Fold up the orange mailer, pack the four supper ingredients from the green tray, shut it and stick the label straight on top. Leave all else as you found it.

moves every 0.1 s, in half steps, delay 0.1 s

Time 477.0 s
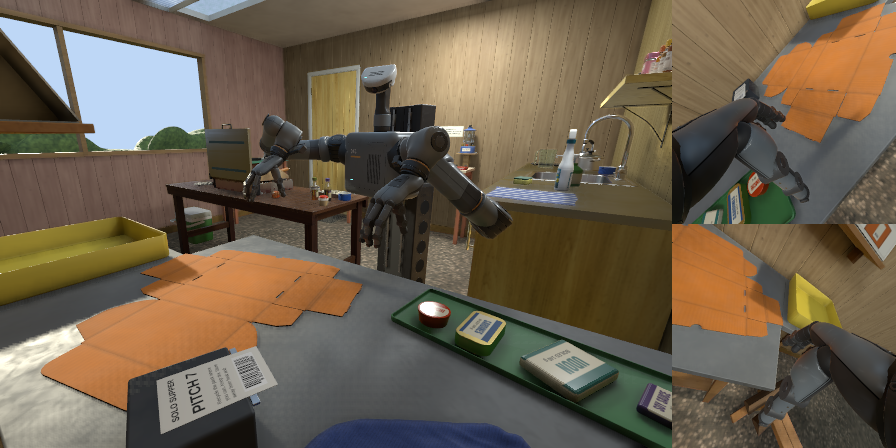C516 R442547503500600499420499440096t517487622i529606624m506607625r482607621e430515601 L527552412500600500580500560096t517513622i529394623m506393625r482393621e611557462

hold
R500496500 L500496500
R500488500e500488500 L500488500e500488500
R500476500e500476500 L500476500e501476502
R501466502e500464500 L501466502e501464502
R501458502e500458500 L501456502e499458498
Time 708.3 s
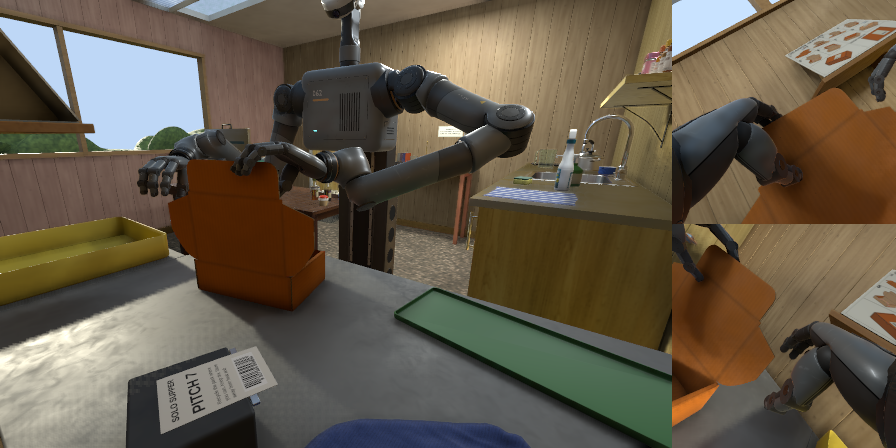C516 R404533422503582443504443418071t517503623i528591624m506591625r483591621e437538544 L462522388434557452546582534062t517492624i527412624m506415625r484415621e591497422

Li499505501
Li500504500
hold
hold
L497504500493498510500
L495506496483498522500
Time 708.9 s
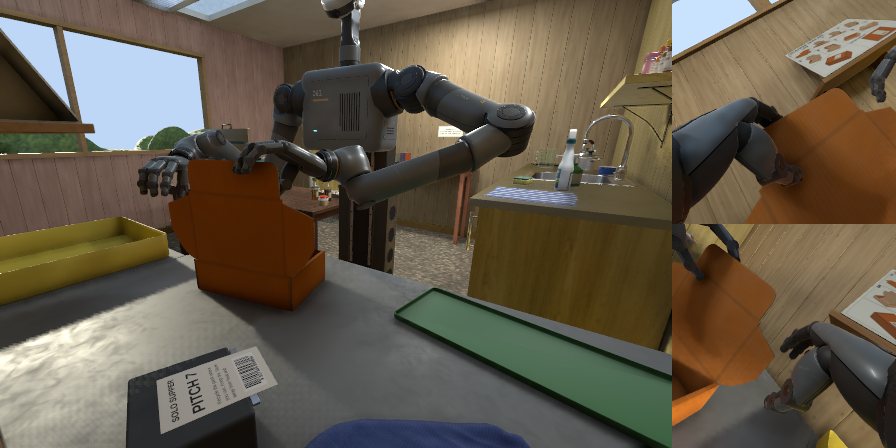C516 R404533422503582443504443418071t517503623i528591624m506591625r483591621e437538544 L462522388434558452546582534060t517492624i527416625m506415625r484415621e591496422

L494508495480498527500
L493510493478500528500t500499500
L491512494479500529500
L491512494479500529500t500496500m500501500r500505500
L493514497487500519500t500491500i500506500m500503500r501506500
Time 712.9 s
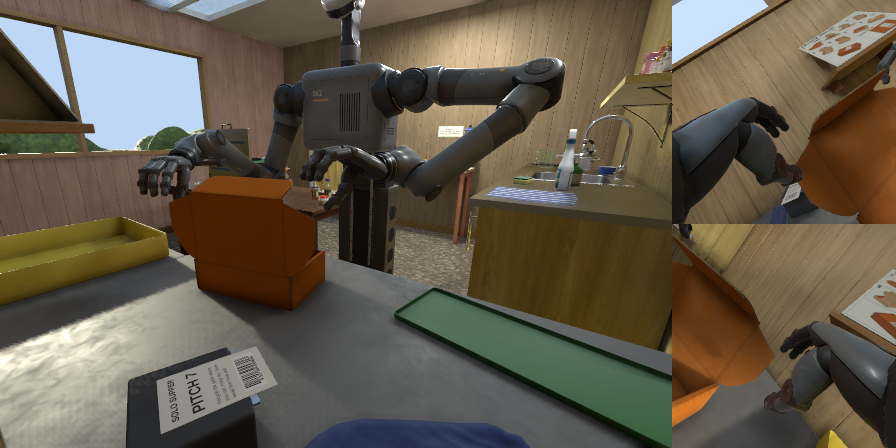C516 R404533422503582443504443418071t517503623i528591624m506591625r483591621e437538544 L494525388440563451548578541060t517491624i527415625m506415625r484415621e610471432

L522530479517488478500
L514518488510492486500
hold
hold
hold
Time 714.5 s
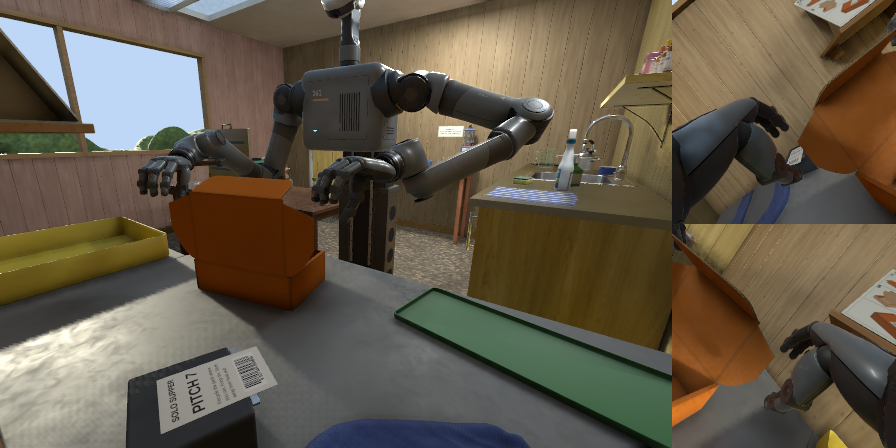C516 R404533422503582443504443418071t517503623i528591624m506591625r483591621e437538544 L499531383454577455555564554060t517491624i527415625m506415625r484415621e616490447

L503498498e488570552
L502498499499498498500e483564549
L502500499e481558545
Le477552543
Le476550542
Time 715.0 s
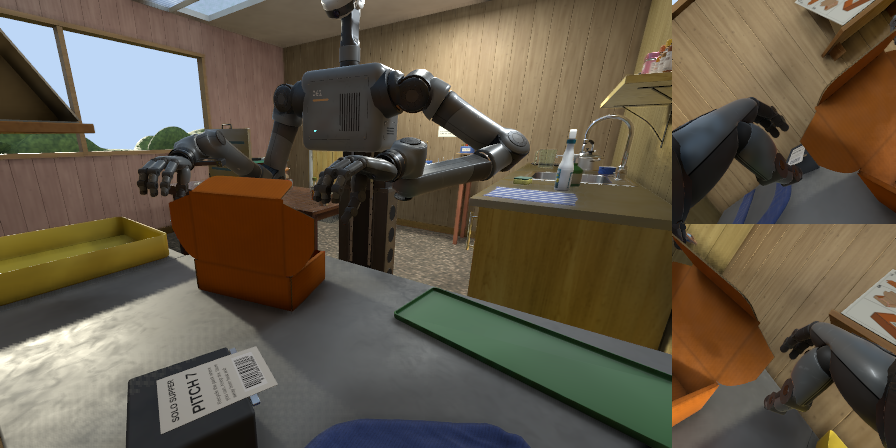C516 R404533422503582443504443418071t517503623i528591624m506591625r483591621e437538544 L499531383455577455555564554060t517491624i527415625m506415625r484415621e613508460

L502500499e473548541
Le470546541
L502500499e467542540
Le463542541
L502500499e458540542
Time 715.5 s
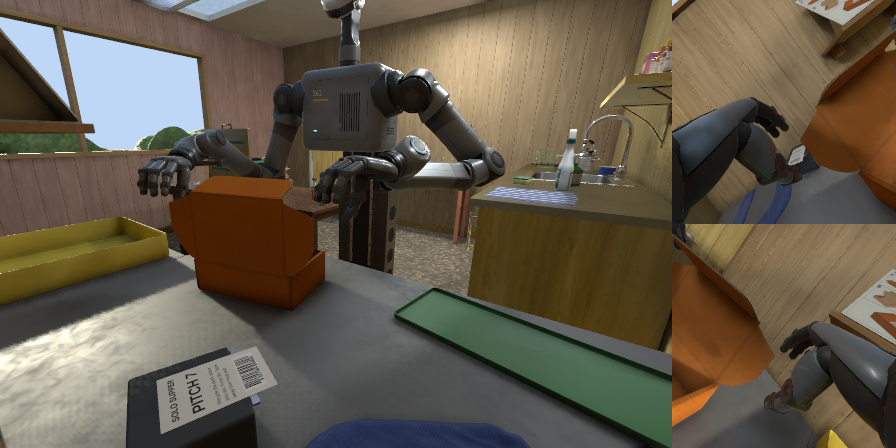C516 R404533422503582443504443418071t517503623i528591624m506591625r483591621e437538544 L499531383454577455555564554060t517491624i527415625m506415625r484415621e603522474

L502500499499498498500e454540542
Le465528530
hold
hold
R500500497i500499500m500499500r500499500 L499502498t500501500i500499500m500499500r500499500
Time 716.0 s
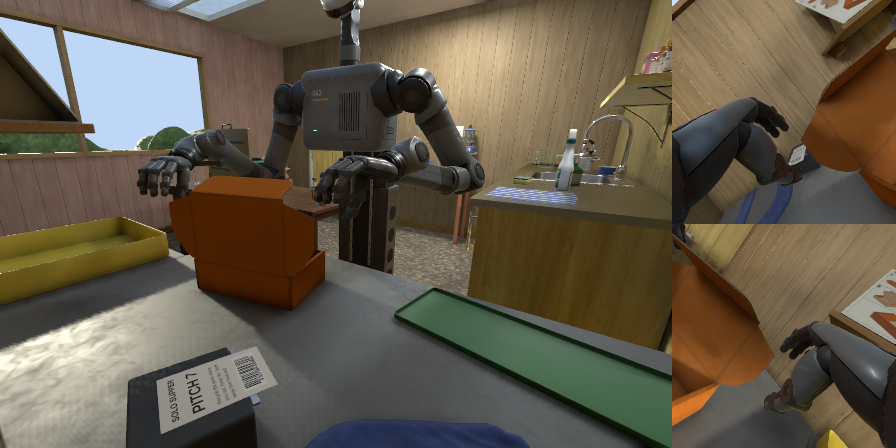C516 R404533422503582443504443418071t517503623i528591624m506591625r483591621e437538544 L499531383455577455554564554060t517491624i527415625m506415625r484415621e596528480

R497504485t500495500i500505500m500505500r500505500 L489512488504504495500t500507500i501493500m500494500r499494500
R491506470t500491500i501508500m500508500r499508500 L475524476509506491500t500512500i501488500m500488500r499488500
R488508448496500501500t500493500m500508500 L463528458505506494500t500513500i501488500m500488500r499488500
R487508433491500501500 L458522447500504500500
R491508438490500500500 L460512450498502504500
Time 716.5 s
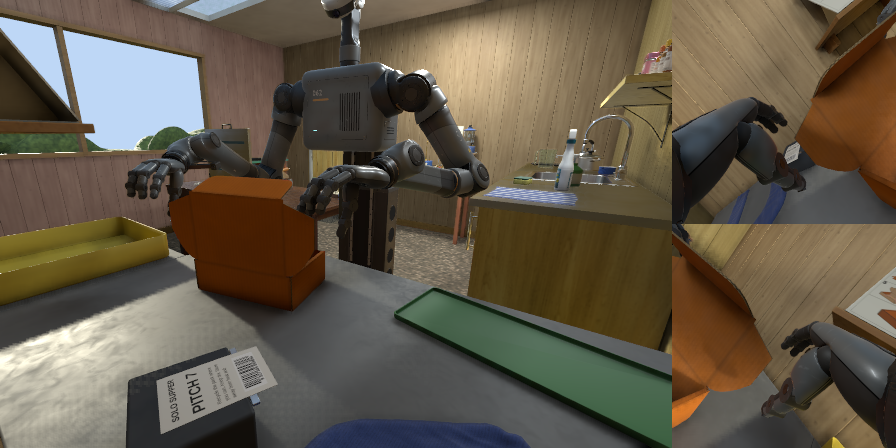C516 R402535413503581441504441419087t516495623i528598625m506598625r483598621e435537539 L493536377456580459559560554085t516504624i528403625m506403625r483403621e595528470

R494504450492500499500 L465506461496500505500
R505500462 L468500476
R514498468 L470498489
R521500481 L474498501498500501500
R523500494498502501500 L480500509
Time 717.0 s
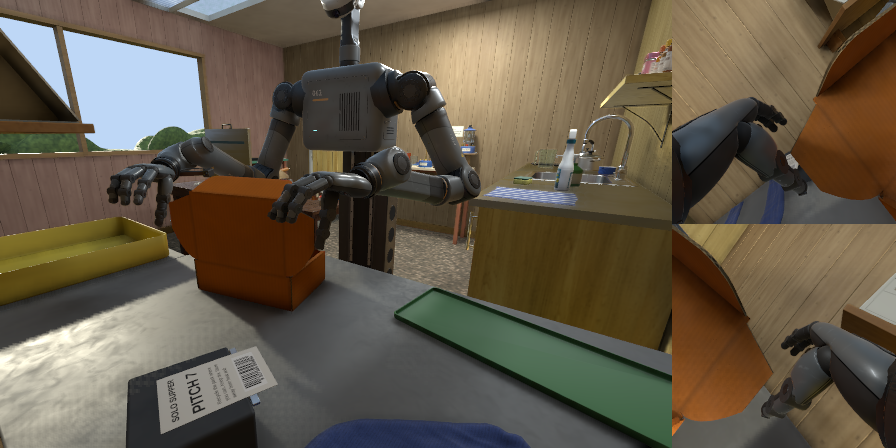C516 R403535401503578437504437422088t516495623i528599625m506599625r483599621e434536529 L484537369454578457558563553088t516506624i528401625m506401625r483401621e585532462

R521498505 L490500517
R518498512 L495498521t501499500
R515500514 L498498521
R516500516 L497498524t503499500
R519498516t503500501 L497498527
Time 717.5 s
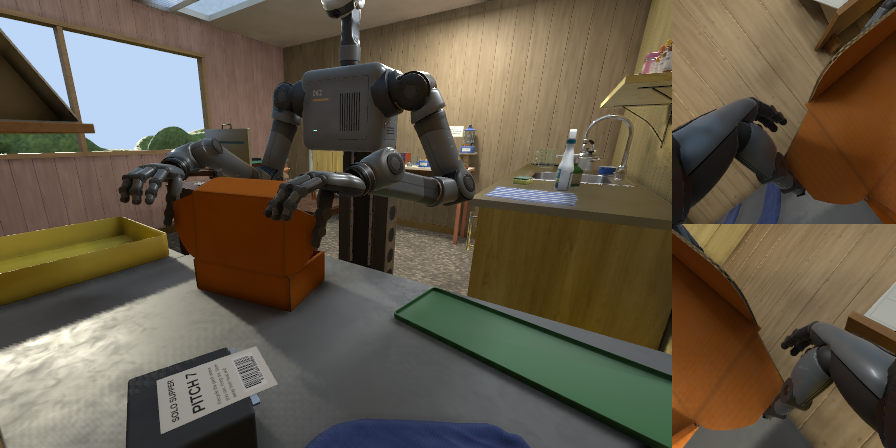C516 R408535404502578437504437423089t514494623i528599625m506599625r483599621e438538531 L482537374454578457558563552089t513507623i528401625m506401625r483401621e583534465

R523498518t504501501e508504521 L497498531t505498500
R527498520t506502501e502502528 L497496534t506497501
R528496519t507504502e507504524 L494494533501498502500t507496501
R521496512t507504502 L495496521t507496501
Rt506504501 L499498508
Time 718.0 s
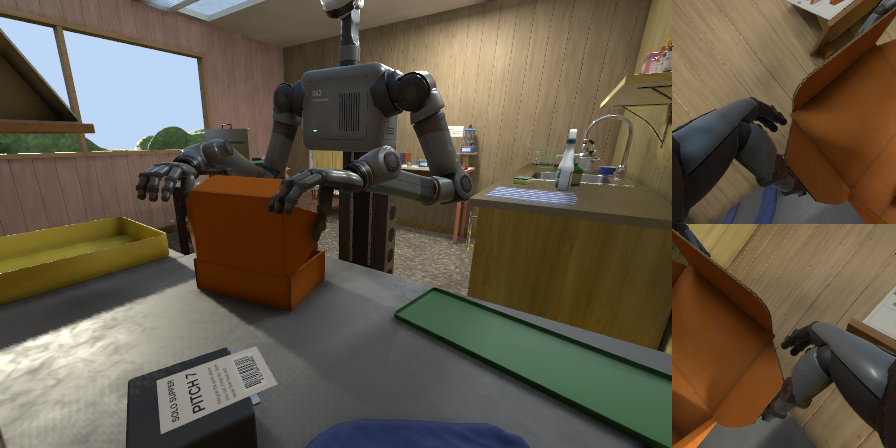C516 R412535408502577437504437423090t515492623i528599625m506599625r483599621e438539536 L481536381454578457558563552089t517506623i528401625m506401625r483401621e584535470

Rt505505501 Lt504497501
hold
Lt502498501
Rt502502500
Lt501499501
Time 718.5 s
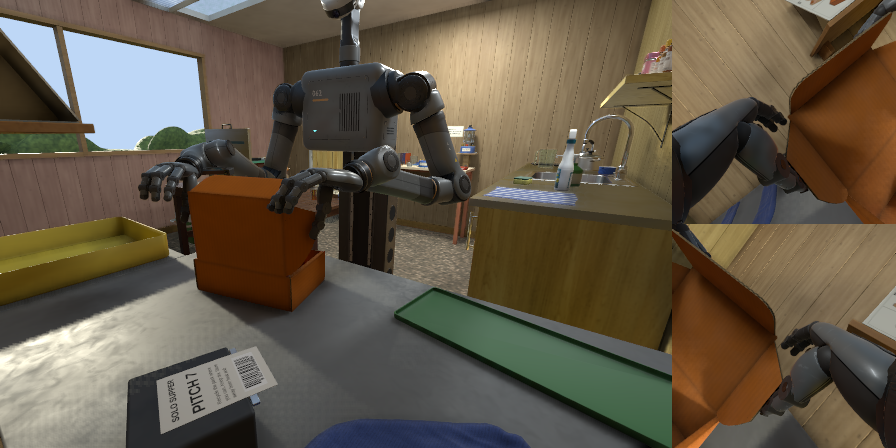C516 R413535408502577437504437423086t519496624i528599625m506599625r483599621e439539537 L481537381454578457558563552087t519505623i528401625m506401625r483401621e583535471

R508496497504502495500t501501500 L494496502506498501500
R517492493510504486500t501500500 L485492506515496504500t500498501
R526486492509500479500t501500500e492498486 L478488513521498509500
R531486495505492477500t501500500e471492501 L477486519519508513500
R529488499501486477500e471490504 L478486521516514516500t501498500
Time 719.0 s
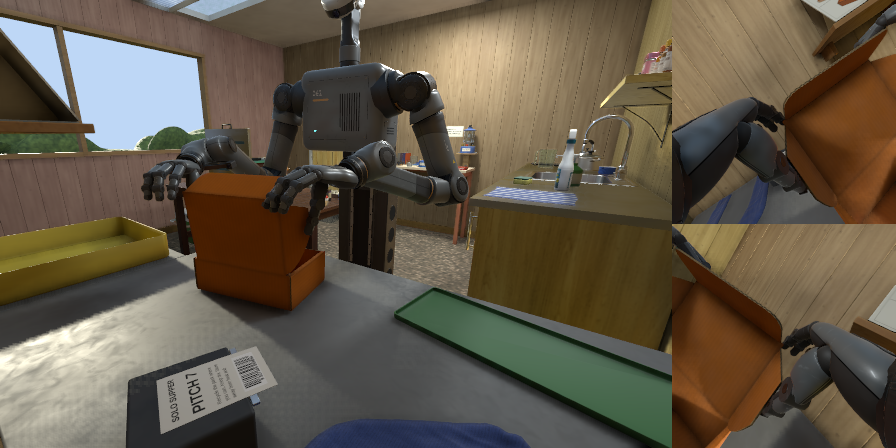C516 R418533407514580441497441419088t518495623i528599625m506599625r483599621e437538535 L477535384449580468555559559087t517505624i528401625m506401625r483401621e581536469

R528490498498486477500t500501501e480492499 L478490518516516516500
R528496498499488481500e489496498 L478496518512514514500t501498500
R529500496500492493500 L478500518
R523500498 L483500514500502503500
R511500502498500501500 L491498509
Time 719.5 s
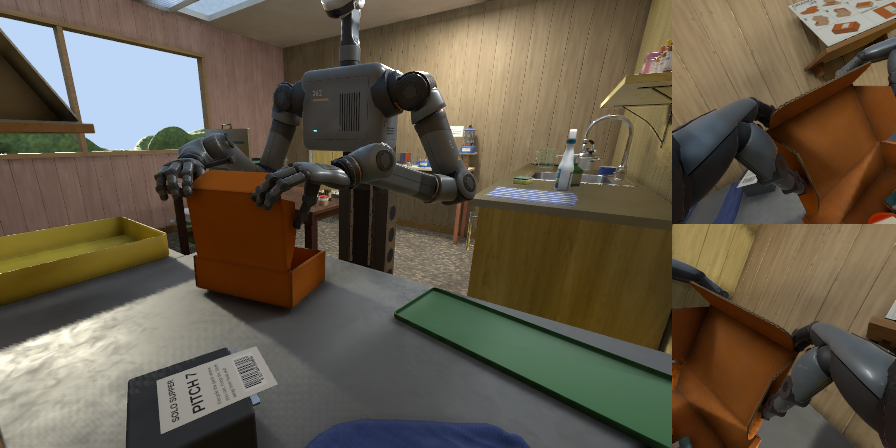C516 R425532407528577443498441419089t516494624i528599625m506599625r483599621e435537535 L472534389440577479555559558088t516506623i528401625m506401625r483401621e583534466

Rt502503500 L498498504
Lt503497501
R502500499t503503500
R505506504498498501500t501506500i499493500m500495500r501494500 L502506506497500500500t501493500i500505500m500506500r500505500
R514518512495496506500t501511500i499488500m500489500r501489500 L507518517492502499500t501488500i499511500m500511500r501511500
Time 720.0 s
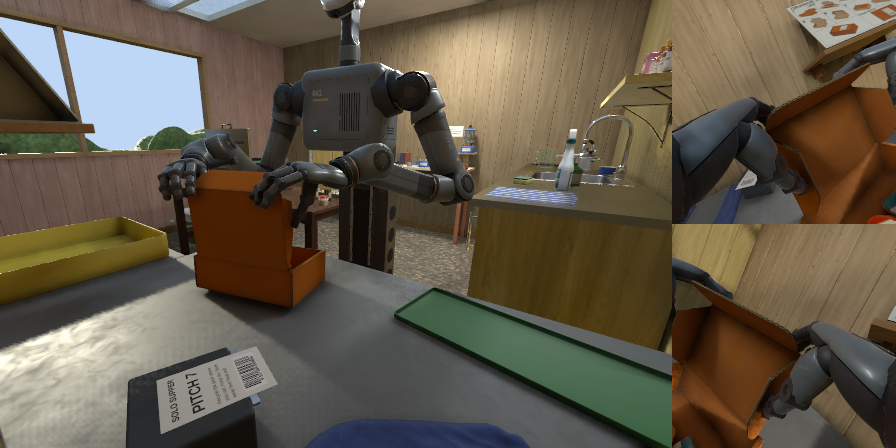C516 R426532407528577442499440420088t516494623i528598625m506599625r483599621e435538535 L471534389440577478555560558088t516506623i528401625m506401625r483401621e583534466

R522526524489492512500t500512500i499489500m500488500r501489500 L509526530483506497500t501488500i499511500m500511500r501512500
R527526538485488520500t501507501i500498501m500499500r500495500 L511526544475512496500t501493501i500502500m500501500r500504500
R527526545483486524500t502521501i499492501m500499500 L511526551472514495500t502478501i500508501m500501500
R528532544483484524500t503534497i499483500m500496499 L511532551469516495500t503464498i499516501m500505500
R526540540483482524500t504539494i498478499m500492499e479482557 L509538547468516493500t503462496i499521500m500508499
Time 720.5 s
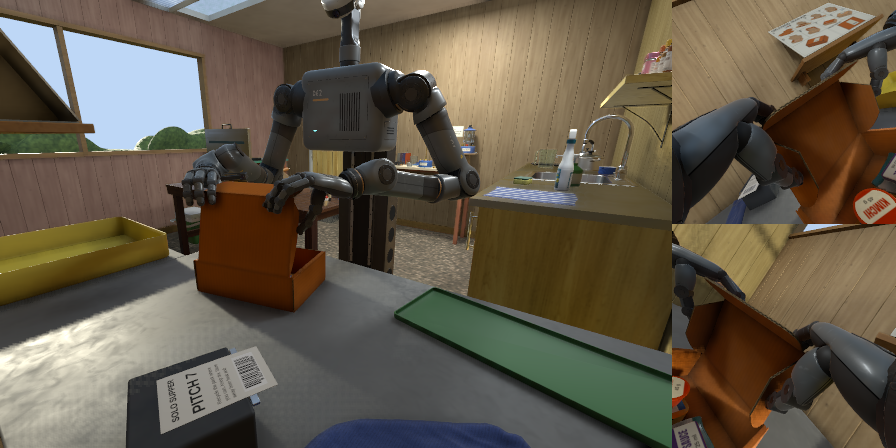C516 R431539416521572434518431430058t515512624i527586625m506588625r484588621e433536550 L475540400439572467562570537059t516487625i527412625m506412625r484411621e592531475

R525548536482482527500t503529495i499483499 L507548541469516490500t502468493i498525497m500513498r500501500
R519552531484482529500t502523493i498480496m500486498r500496500 L506552533469516490500t501477492i498523496m500517498r501506500
R512550528485484528500t500510497i499485498m500488499r501490500 L510550527470516492500t500488496i499518497m500515499r501512500
R509546523487486524500t498501499i499490499r501485500 L512548524474514491500t498499499i499511499m500508500r501516500
R503540518489490520500t497496500i500495500m500499501r501486500 L512540516480510492500t498504501i500506500m500503501r502517500
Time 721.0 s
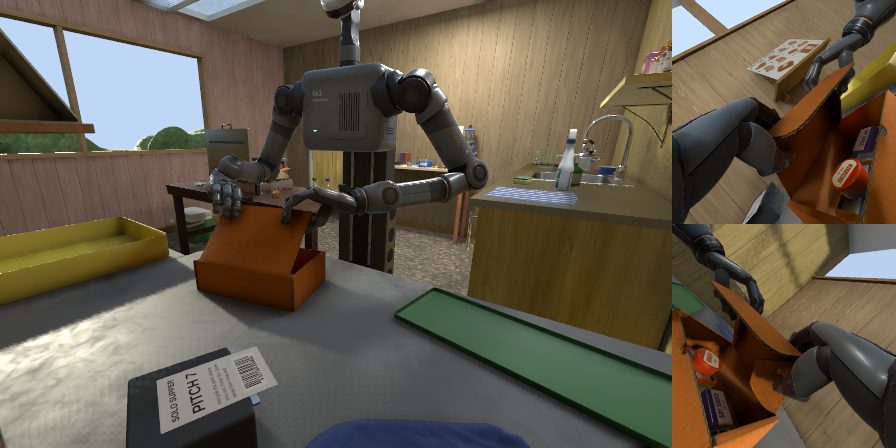C516 R436548425516564425541427446025t518531622i526573623m506573623r484581621e429531560 L477550409436564458568573509018t518465621i526429624m506432623r484419621e598527478

R499530508493494515500t497496500i500497500m500502501 L509530506487506495500t498505501i500504500m500500501r501513500
Rt498498500i500498500 L505518497492502496500t498504501i500503500
Rt498500501i500498501m500502501 Lt497502500i500503500m500499501
R497504495t500500501i500498501 Lt498501500i500502500
Ri500498500 Lt499501500
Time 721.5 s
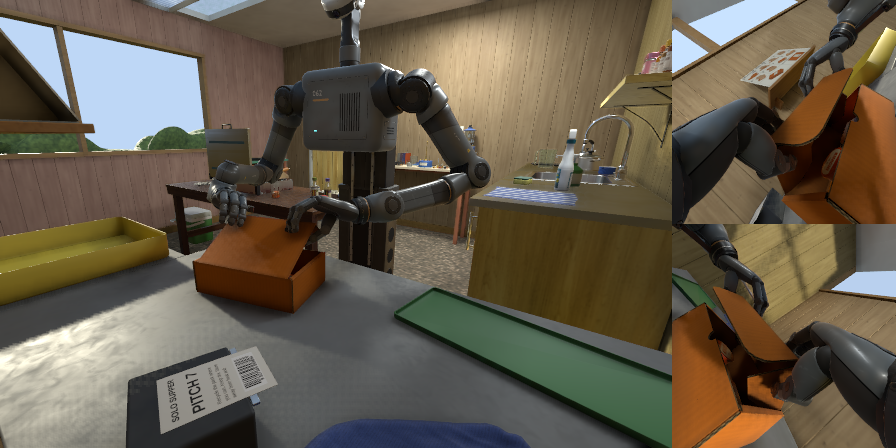C516 R437552427515562423549428451037t515521623i526574625m506574624r485570621e432532561 L479554411436562455569572500028t517474623i526428625m506432624r486435621e599526479

R497504495501500502500t501500500i500499500m500501500 Lm500499500
Li500502500
Lt499499500
hold
Rt501500500
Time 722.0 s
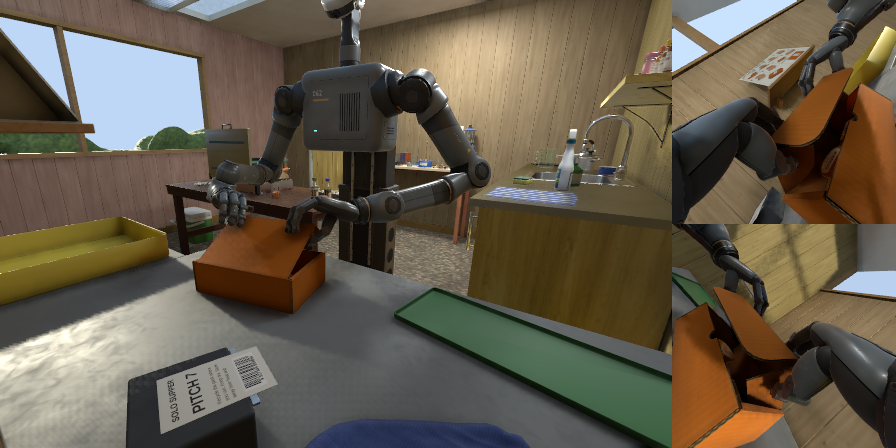C516 R437552427515562423549428451039t516520624i526575625m506576624r485570621e431532561 L479554411436562454570572501032t517478624i526427625m506431624r486435621e599526479

hold
hold
hold
R495496496510504498500i500499500 Lt500498499
R489490495520506491500i500499500
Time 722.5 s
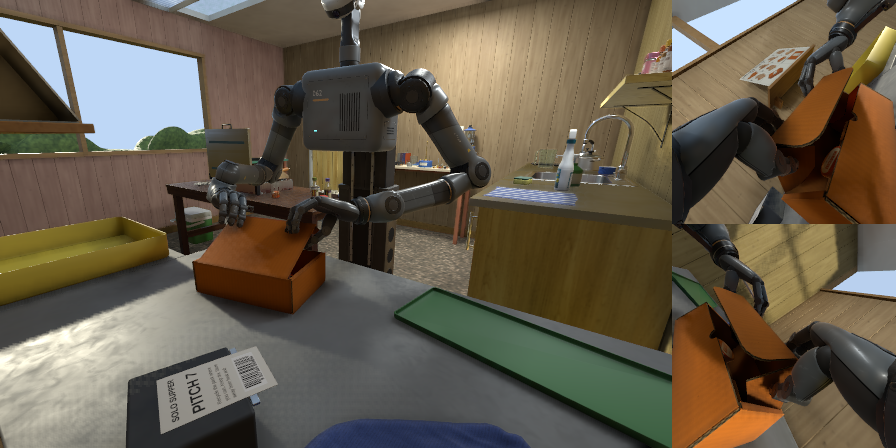C516 R437553427514563424549428450039t516520624i526575625m506576624r485570621e431532561 L479554411436562454570572501032t517478624i526427625m506431624r486435621e599526479

R487486495527508486500t500499500i500501500m500501500r500501500
R487482495530510486500t500499500i500503500m500502500r500502500
R488478494530512486500t500499500i500504500m500503500r500503500 Lt499498500
R488478494531512485500t500498500i500504500m500503500r500503500
R488482496531514485500t500493500i501507500m500507500r499511500
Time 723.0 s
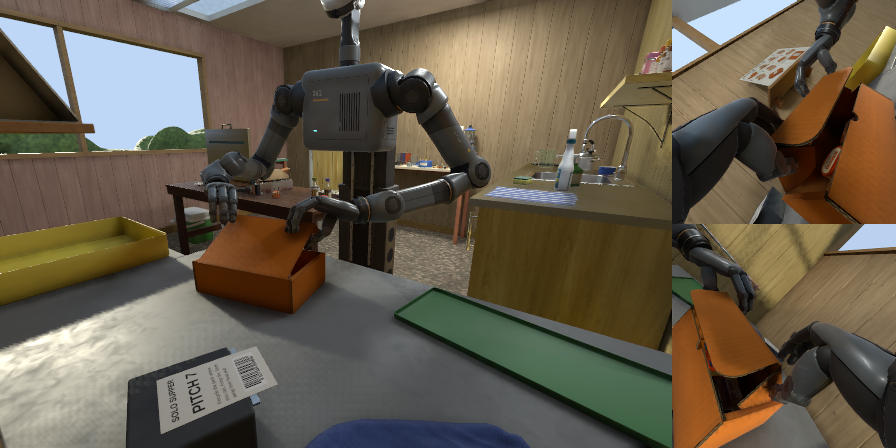C516 R433549427517579441536439429044t516517624i526578625m506578625r485572621e424529560 L479554411436562454570572500033t517478624i526427625m506431624r486435621e599526479

R489482498532514487500t500487500i501511500m500512500r499514500
R493480500531516488500t501485500i501513500m500514500r499516500
R498480501530518491500m500509500r499512500
R508478504528520498500
R516476508527522503500
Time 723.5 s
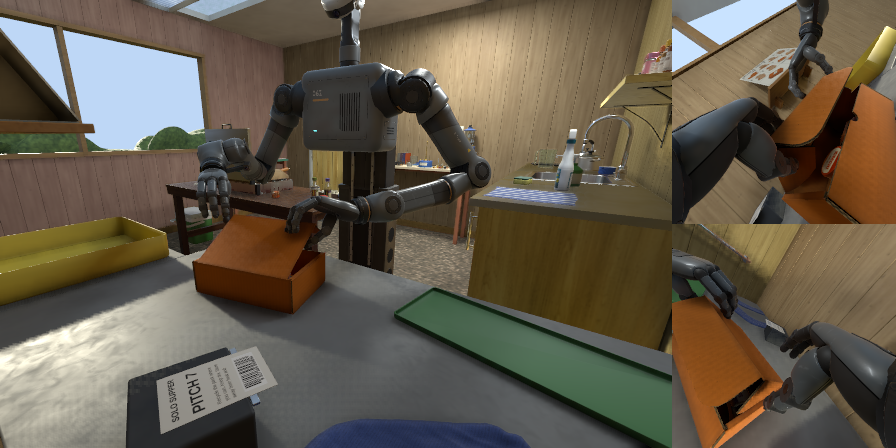C516 R432544427518591463519460410075t517501624i528592625m506593625r483591621e426531553 L479554411436562454570572500033t517479624i526427625m506431624r486435621e599526479

R521476509526524506500
R527480508525526507500
R531484503526526506500
R534488493527524503500
R537498483528522498500
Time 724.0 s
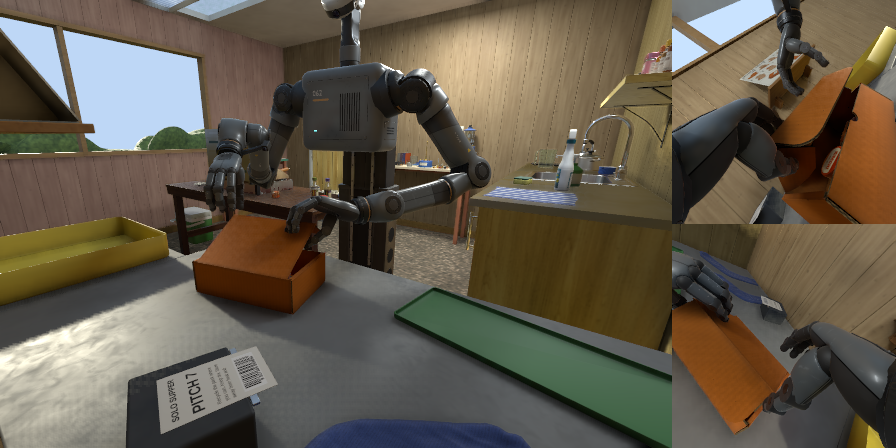C516 R438538430507598483497483401076t517500624i528593625m506593625r483593621e429535544 L479554411436562454570572500033t517479624i526427625m506431624r486435621e599526479

R540506474530520494500
R542510470529518492500
R541514468526518492500
R537522476520516493500
R528528488512512496500
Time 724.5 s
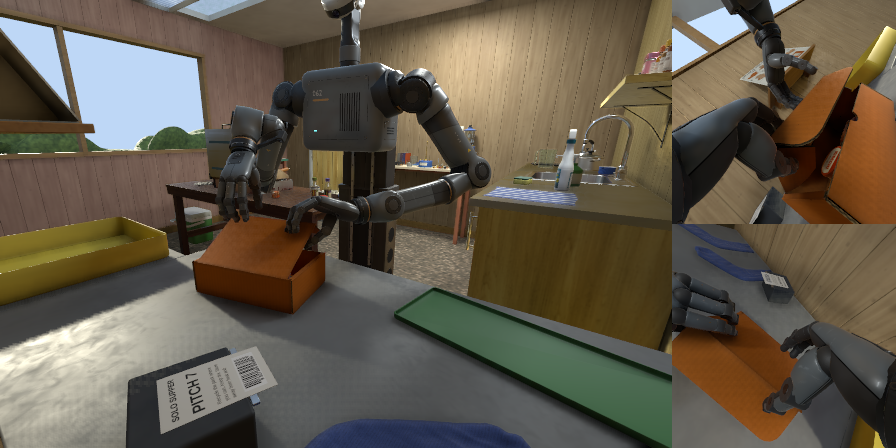C516 R449541424513599506479509403076t517500624i528593625m506593625r483593621e433536523 L479554411436562454570572501033t517479624i526427625m506431624r486435621e599526479

R517532500
R507530507496500501500
R500520507
R500508503
hold
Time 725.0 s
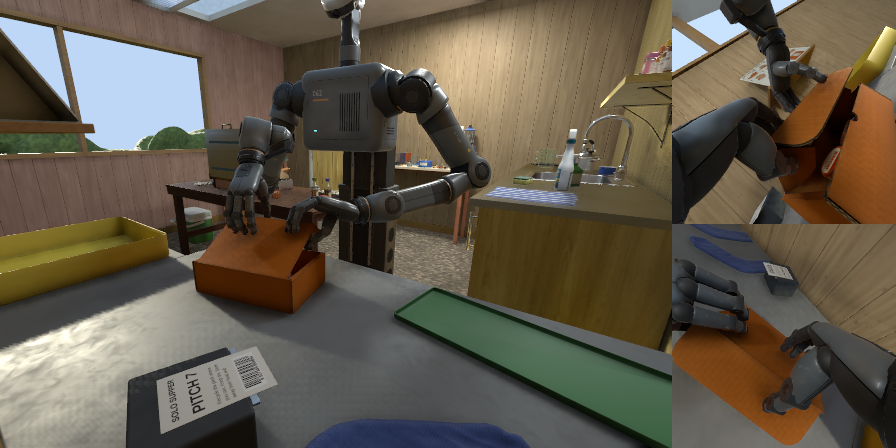C516 R453547424513599507475510404076t517500624i528593625m506593625r483593621e436537524 L479554411436562454570572500033t517479624i526427625m506431624r486435621e599526479

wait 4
R499500498
hold
R497500500
hold
R499500498
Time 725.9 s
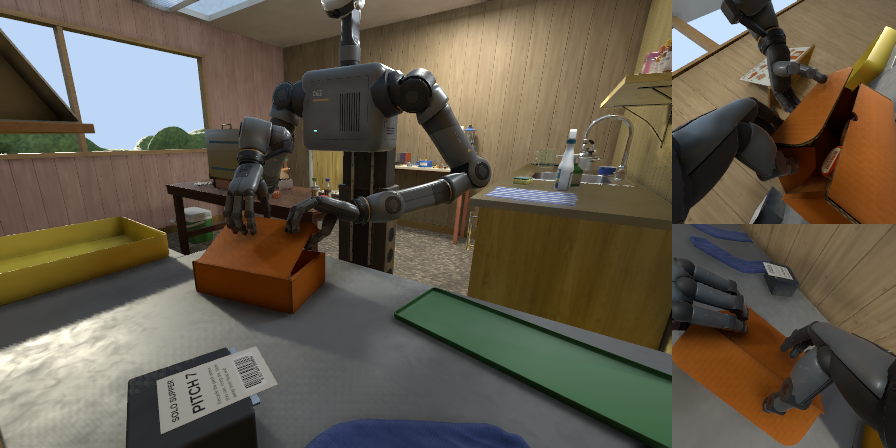C516 R452547424513599507475510404076t517500624i528593625m506593625r483593621e436537524 L479554411436562454570572500033t517479624i526427625m506431624r486435621e599526479

R499502498494502502500t500504500i500495500m500494500r500495500 L499502498t500499500i500501500
R499508498483502504500t500510500i499490500m500489500r501489500 L503502498t500499500i500501500
R500512500476502507500t500511500i499489500m500488500r501489500 L514496495t500501500i500499500m500499500r500499500
R501514502474502508500t500502500i500501500m500501500r500497500 L529488492t500502500i500499500m500498500r500498500
R502514499476502507500t500503500i500503500m500504500r500501500 L543482477501500502500t499502500i500499500m500497500r500497500
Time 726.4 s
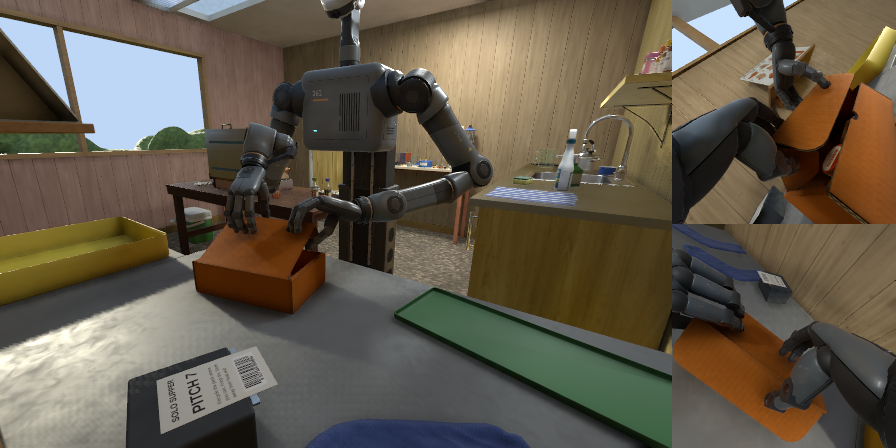C516 R452549424510599494474497404060t517506624i527583625m506582625r484583621e436538530 L481553410436562454570572500036t517480624i526425625m506430624r486434621e600525479

R502512496479502505500t500508500i500498500m500499500r500501500 L551484454503496505500t500502500i500497500m500496500r500496500
R501510494481500504500r500495500 L540492428504492509500t500507500i501493500m500490500r499488500
R499510496482500505500 L521504409505488514500t500512499i501488499m500486500r499484500
R499512496482502505500 L508512397506486515500t500516499i501485499m500483500r498480500
R499514496483502504500 L502516396508486514500t500513500m500487500r499484500
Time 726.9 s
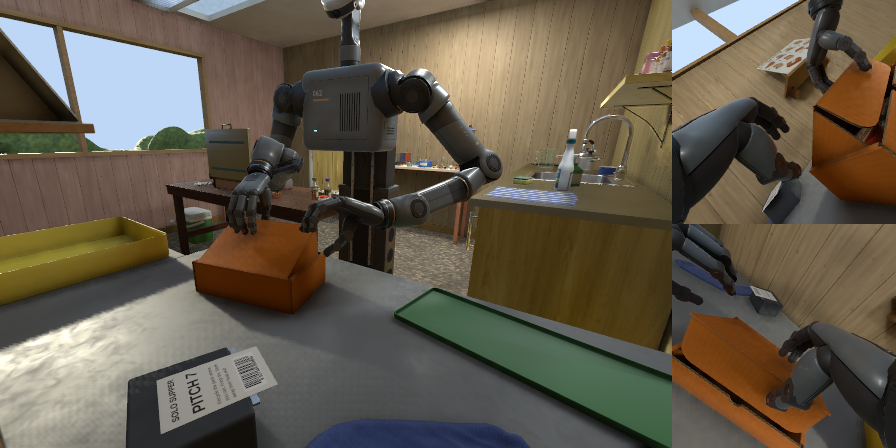C516 R452551423504597476474478406058t516508624i527582625m506582625r484580621e438538540 L491551393435559452563577507056t517489624i527416625m506417625r484419621e604522473

R500512497485500503500t501507500i500499500 L504516394508484514500
R502512499488500504500t501510500i500497500m500497500r500498500 L504514394508484514500i500498500
R501514502489500505500t501511499i500496499m500497499 L502514396506486515500
R500518503491500504500t502513499i500495499m500496499r500497500 L502516396505486514500
R502520503492500503500t502513499i500494499m500496499r500496500 L503518397506484513500
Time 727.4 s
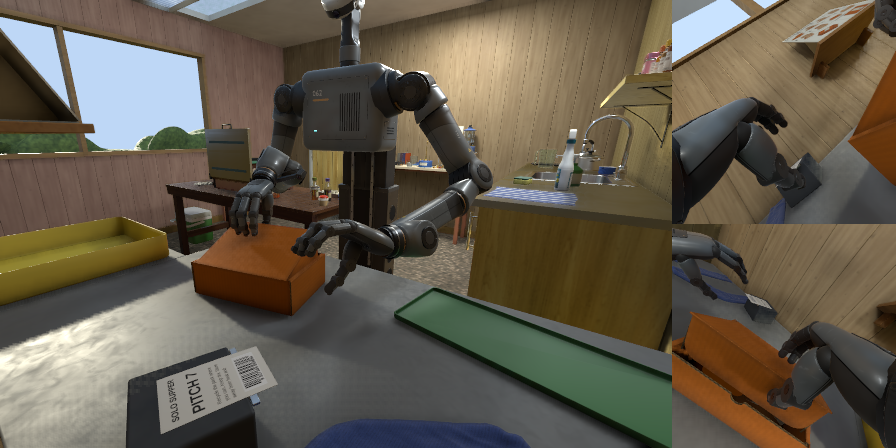C516 R453553423500593465474466410048t516513623i526577624m506579624r485577621e441539548 L492554361433551446548585521076t517500624i528407625m506407625r483407621e589529458

R503520505493500505500t501500501i500502501m500501501r500503500 L502516398508484514500
R503518505i500504501 L496518405506486513500
R502516503503498500500t501496501 L489524415505488511500
R500516503507498500500m500501500 L479534432505492507500
R498512501510500500500 L467540450502496503500
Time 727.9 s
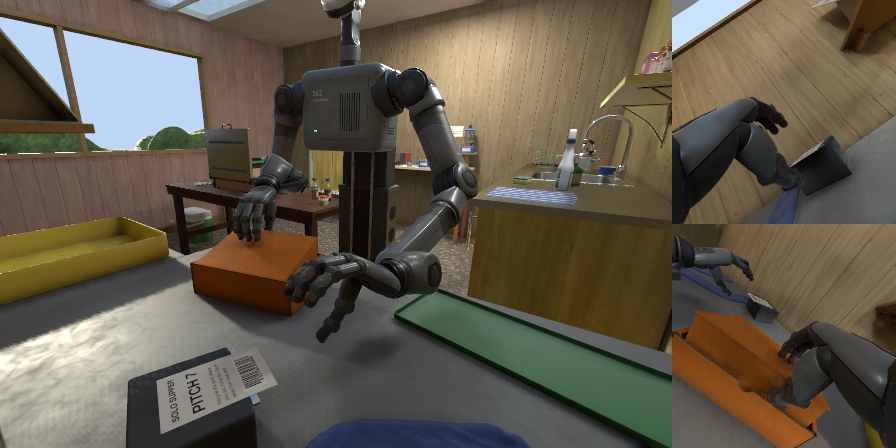C516 R453557425499593464476465409051t517512624i527580625m506580625r484580621e442538550 L490559337434547441536588531076t517500624i528407625m506407625r483407621e573530443

R501508502510500500500 L464540467
R501506502t500501500 L465538478
L475528486
hold
hold
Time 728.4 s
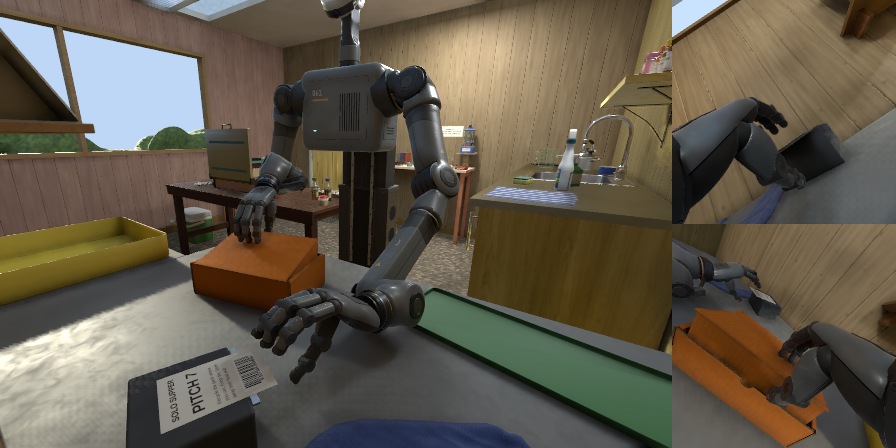C516 R453558425498595468476468408051t517513624i527580625m506581624r484580621e441538549 L483567331434547441535589531076t517500624i528407625m506407625r483407621e559528436

Rm500498500
hold
R502508499506500498500t499495500i501506500m500504500r499506500 L498500497t500496500i499506500m500506500r500505500
R503512498513500498500t499492500i501509500m500509500r499509500 L493498493t500490500i499512500m500511500r501510500
R506518501520500498500m500510500 L489498491t500489500i499513500m500512500r501511500
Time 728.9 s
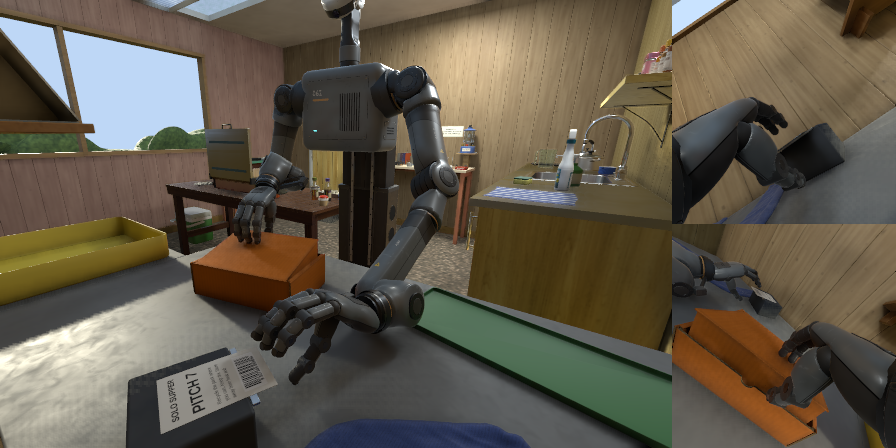C516 R454558425499595470476470408056t517511624i527583625m506583624r484583621e441539549 L483567330435547441535588531071t517498624i527410625m506410625r483409621e559528436

R506520505524500495500m500507500 L490498490t500490500i499512500m500512500r501511500
R506520508521500495500 L490498490t500490500i499512500m500512500r501512500
R505522507514500495500m500501501 L490496490t500491500i499512500m500512500r501512500
R505524507508500497500i500501499 L491496491t500491500i500505500m500505500r501511499
R503528505m500498501 L491498491t500490500i500505500m500505500r501506499
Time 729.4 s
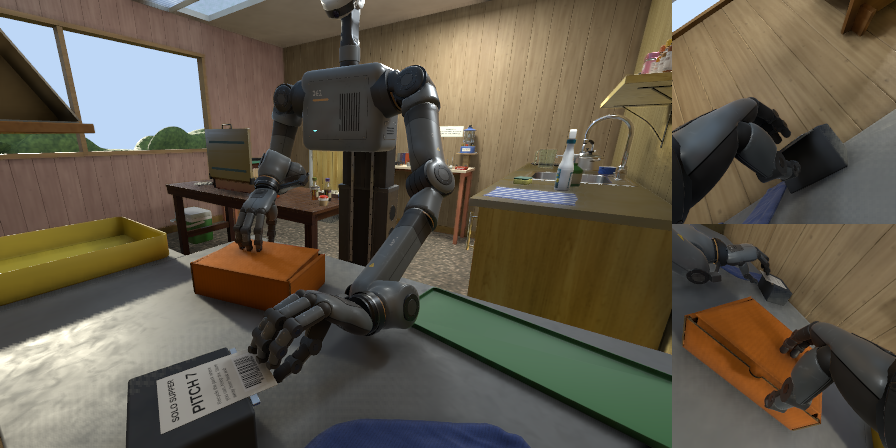C516 R454562427501599483475484405070t516505624i527589625m506594624r484589621e441539544 L481566328435547441535588531036t517482624i526430625m506430625r485428621e556527433

R504530502m500496502 L490498490t500498499r500504500
R503530500m500494502 L489498488t501486496i499511497m500507498
R503528500m500493502 L490502490503500500500t500497500i500501500m500502500
Ri500499501m500493502 Lt500491498i500504499m500502499
Rm500492502 Lt501482495i499509498m500505499
